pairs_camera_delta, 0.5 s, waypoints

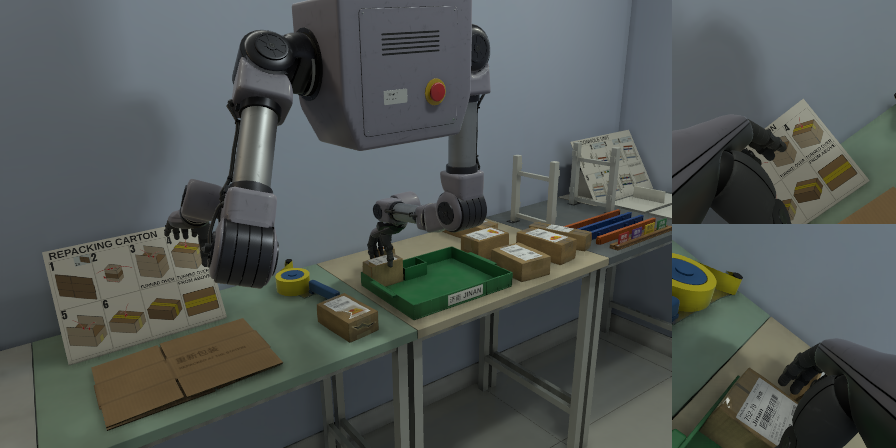R 144 109 1671, 6 95 32, -50 -25 83, 71, tips 16 4 125, 24 89 126, 5 90 125, -15 90 122, -37 89 109. L -327 54 1254, -9 83 56, 49 53 -70, 96, tips 15 12 123, 26 -105 124, 5 -106 125, -16 -106 122, -40 -102 103. Base. Camera 1548, -6 -95 -32

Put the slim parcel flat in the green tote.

R: position x=+49 y=-47 z=+2 rotation rx=+0.5 ry=+10.7 rz=+3.3 grip=+8 thumb thumb_x=-1 thumb_y=-4 thumb_z=+0 index index_x=+0 index_y=+4 index_z=+0 middle middle_x=+0 middle_y=+4 middle_z=+0 ring ring_x=+0 ring_y=+4 ring_z=+0 little little_x=-1 little_y=+4 little_z=-1 | L: position x=+0 y=+0 z=+0
